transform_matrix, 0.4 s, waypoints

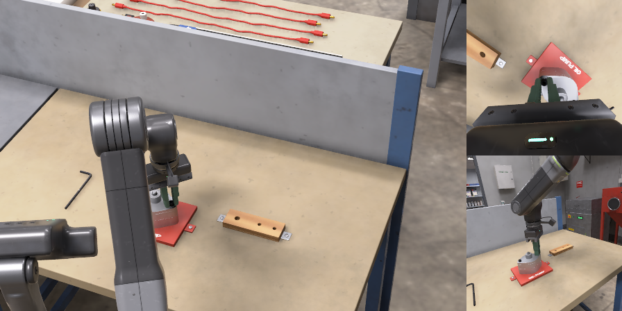R 543 204 85, 0 0 -100, -69 72 0, 12. Base. Camera -619 -512 1443, 67 31 -67, 38 -92 -5
matrix: -0.724 -0.690 -0.004 0.543 -0.690 0.724 -0.001 0.204 0.004 0.003 -1.000 0.085; gripper: 0.012
base: 0.000 0.000 0.000

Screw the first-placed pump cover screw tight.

matrix: -0.686 -0.727 -0.002 0.543 -0.727 0.686 0.000 0.203 0.001 0.001 -1.000 0.085; gripper: 0.027
